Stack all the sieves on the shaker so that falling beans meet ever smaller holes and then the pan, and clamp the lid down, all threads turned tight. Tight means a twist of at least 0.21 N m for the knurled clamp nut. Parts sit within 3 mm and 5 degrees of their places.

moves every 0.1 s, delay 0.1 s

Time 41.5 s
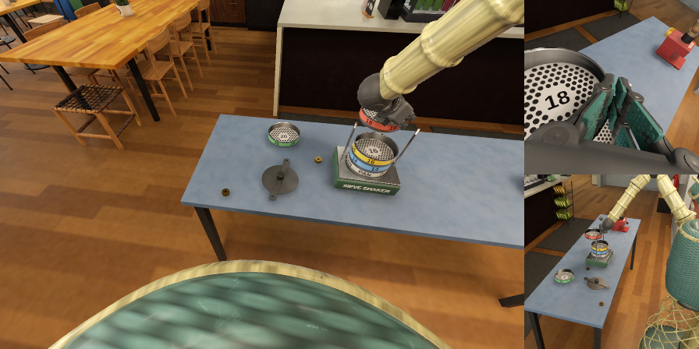C550 R612605392574559533541499409004e586475304

R502522481500489500500
R502522489500491500500e511507504
R502519495500494500500e509509507
R501511498e506506505
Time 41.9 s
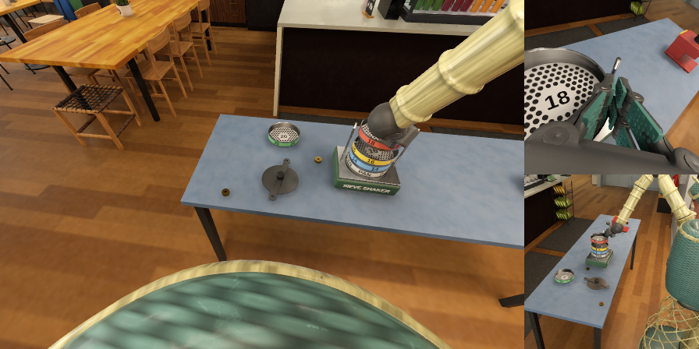C550 R612614383568559543553499415004e591476302

Re503502501
hold
R499499500501500501500
hold
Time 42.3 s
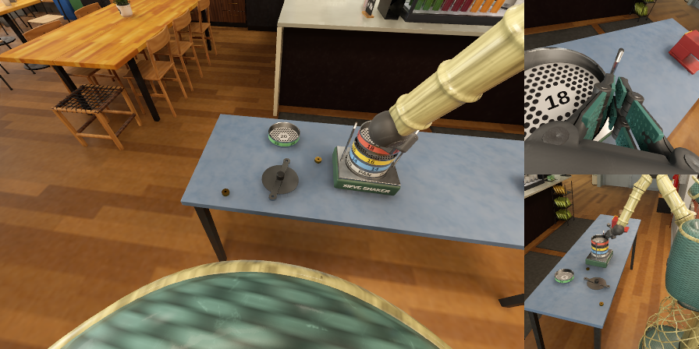C550 R613618382567559545556499417004e593478303

hold
R500504500
R500509500
R500511500
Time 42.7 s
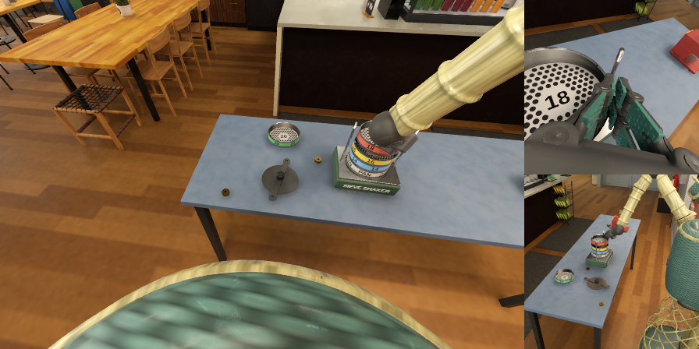C550 R613619383567559545556500417004e594479304

R500511500
hold
R499502499499500500524
hold
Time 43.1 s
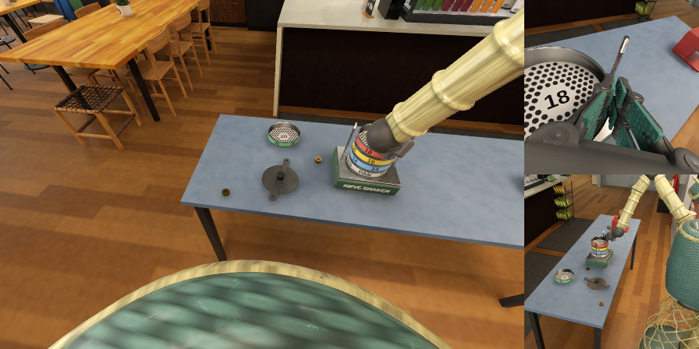C550 R613623383567559546557500418004e595481307

hold
hold
hold
R500500500
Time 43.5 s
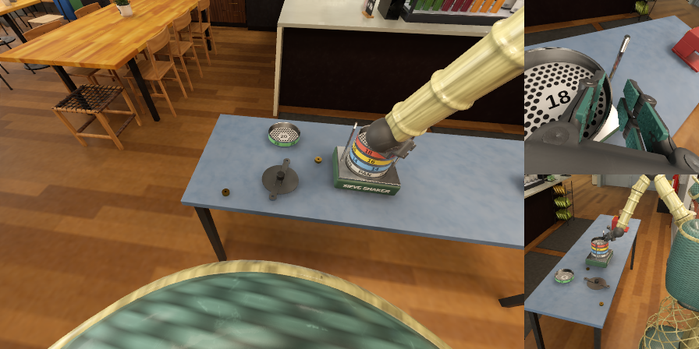C550 R613623383567559545557499418030e594481307

hold
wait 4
R499501500
hold
R500500500
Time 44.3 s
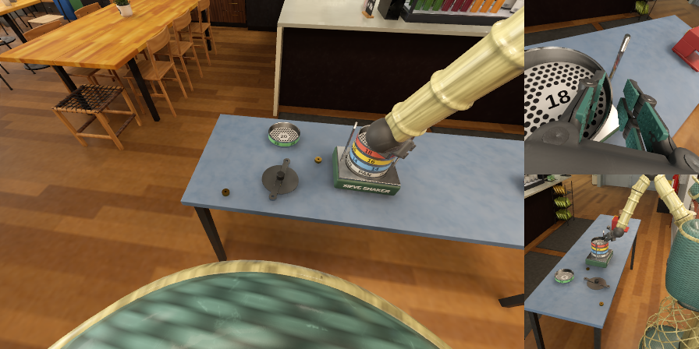C550 R613623383567559545556499417030e594482307

hold
R499497499
R497488498
R493479496e491484485
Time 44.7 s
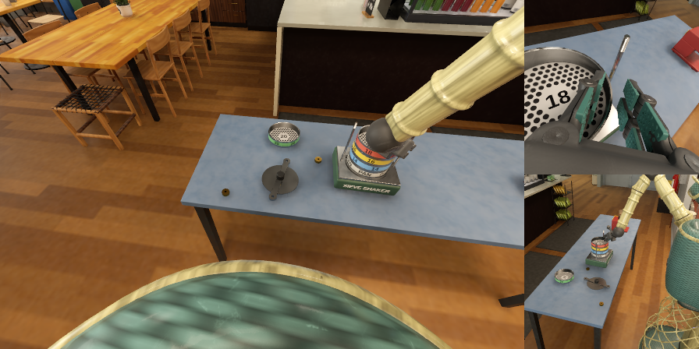C550 R613622382567559545557499418030e594481307

R486476495501498500500e488482483
R477477495501495499500
R465481496500492499500
R454486497501490499500
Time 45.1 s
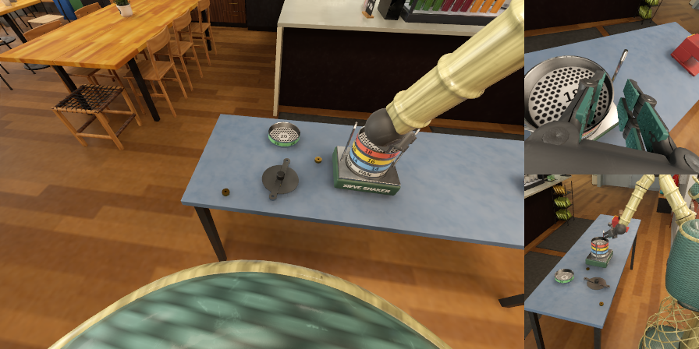C550 R605613381565559549561500421030e590474300

R448494499501488499500e478493500
R447501503501488499503e476498508
R449510508501489499500e479506517
R451518513501489500506e480513525
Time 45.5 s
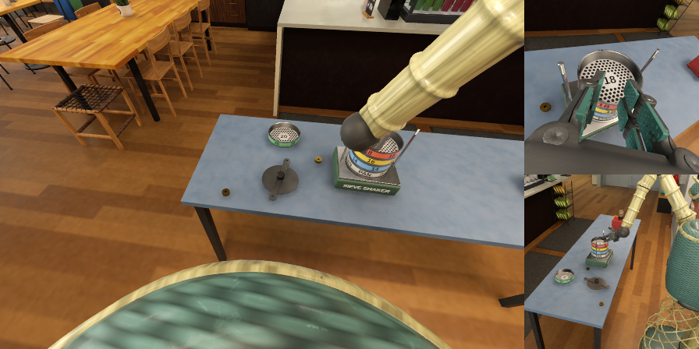C550 R583611381556557560573499432033e581471300

R456523519501489500500e482519530
R460525524501490500500e484523532
R464526530501490500500e486526532
R468526535501490500505e488528530
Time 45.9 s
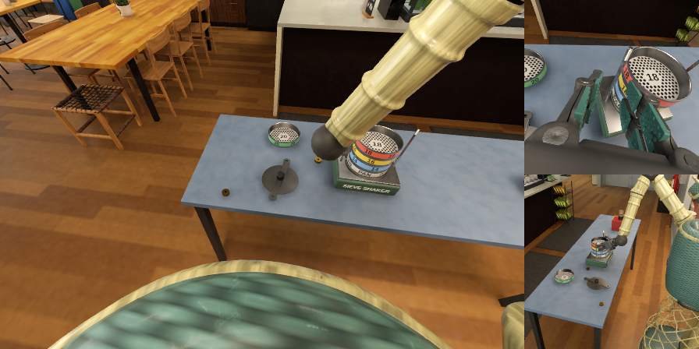C550 R564621390547556569583499444036e572479312

R472525539501490500500e491529529
R475523542502489500500e494529527
R478522544502489500503
R480523545501489500505
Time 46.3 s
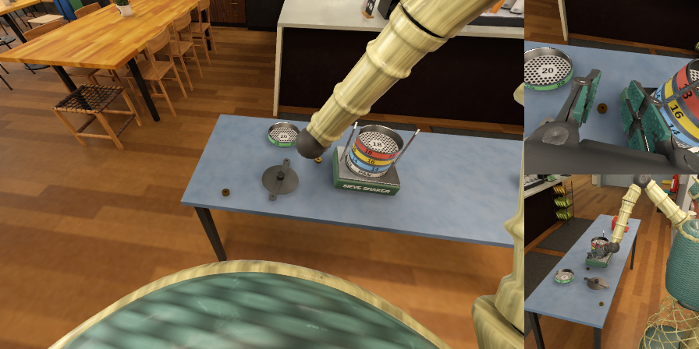C550 R554630405538554575589500455041e567491325

R482523546501489500500e500532523
R483524546502489500500e500533523
R484524544502490500500e502535522
R487525542502492500500e502535521
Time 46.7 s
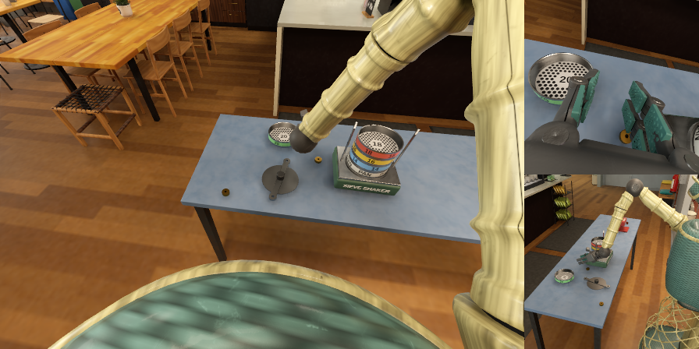C550 R544642427524552582596500472046e566504335

R492522533501494500500e501530517
R495517524501496500500e500522512
R498509512e501513506
R500503504
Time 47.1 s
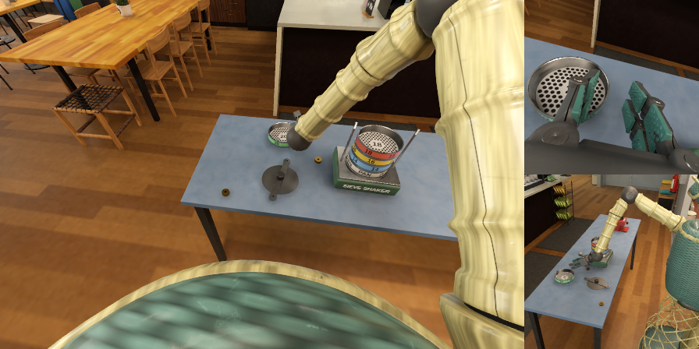C550 R540650439519552584598500478046e565516342

hold
hold
hold
hold
R502503507
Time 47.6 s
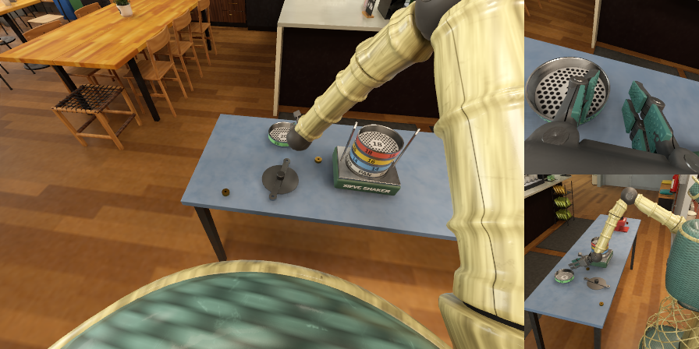C550 R540650440518551584598500479046e565518343

R504508516
R505512521
R505514521500500500491
R504515519500500500500e497518508
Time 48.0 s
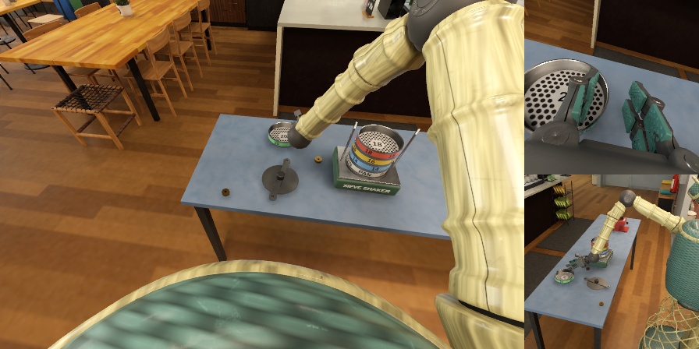C550 R542654447518551584598500479046e566522345

R503518516500500500484
R501518511
R502516505
R501508501
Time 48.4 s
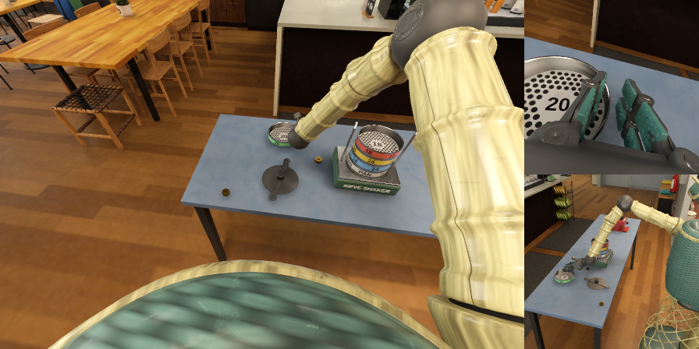C550 R543662454518551584598500479026e565531348

R500502499
hold
R500500500500500500474
hold
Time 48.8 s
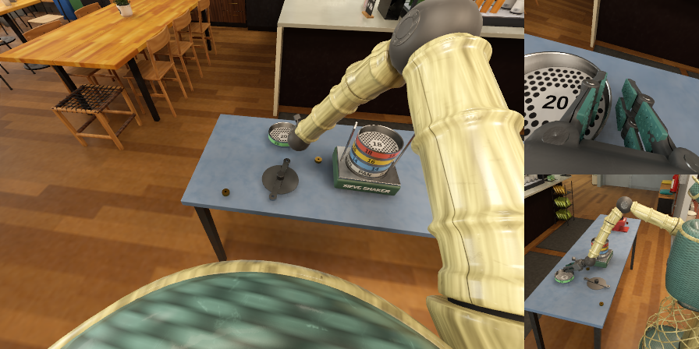C550 R544663454518551584598500479026e566533349

hold
hold
hold
hold
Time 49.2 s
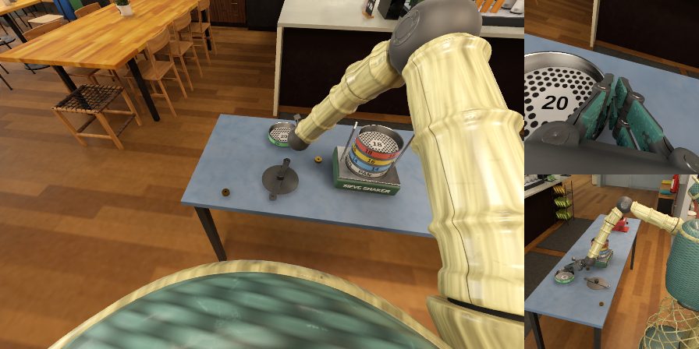C550 R544664454519551584598500479005e566533349

R503488497500501501500
R508475494500502501500e501476491
R515462490500506500500
R521455485500509500500
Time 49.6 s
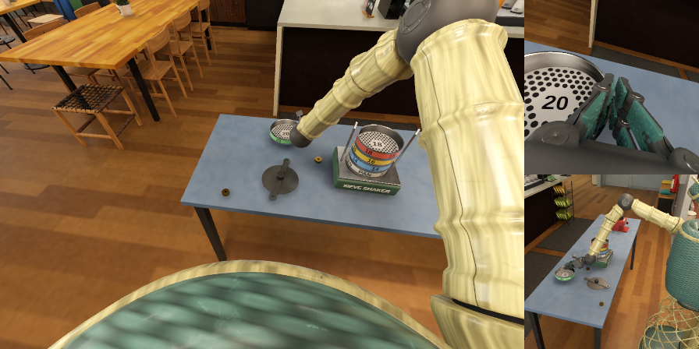C550 R545659452519551584597500477005e566528347

R524453484500511501500
R526454483500512501500e496459479
R525455482500513500500
R523453481500513500500
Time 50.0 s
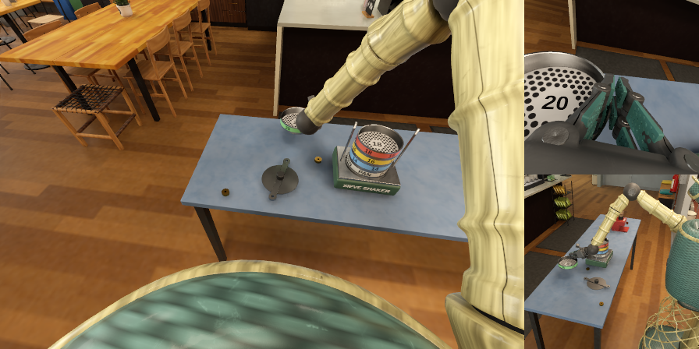C550 R557637445534551579592500461005e565511339

R524454481500512500500e497462474
R526455481500511500500e498464473
R528457480500511501500e501466473
R531459478500511501500e505469473
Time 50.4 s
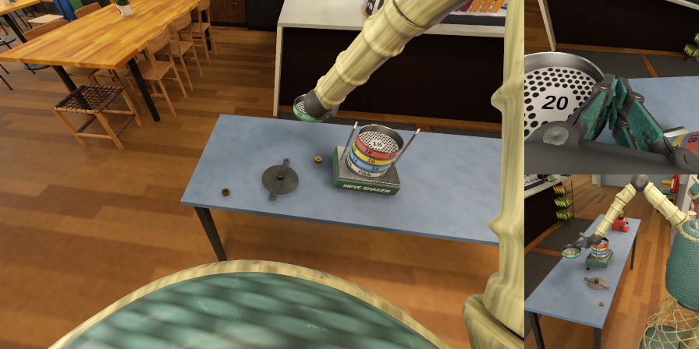C550 R568618436547551572584499446005e564494328

R536464477500511500500e509473474
R539470476500511500500e512477475
R542475475500510500500e514480477
R544480473500510500500e516482478
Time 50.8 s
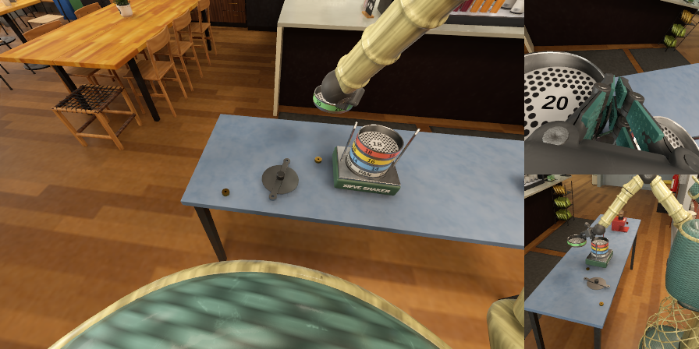C550 R584603426557552564575499434005e568482316

R544484471501510500500e516485480
R544488468501510500500e517487480
R541492465500509500500e517488480
R536495462500509501500e516489481
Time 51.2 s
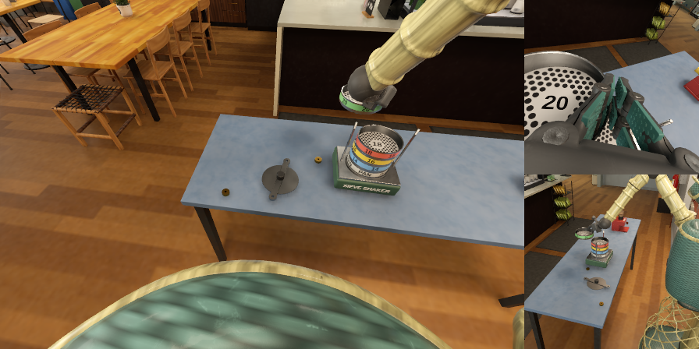C550 R601598414565551556566499425005e575475307

R528502458500508500500e513491484
R520509457500506500500e510494488
R510519458500505500500e507499495
R502526461e506504502
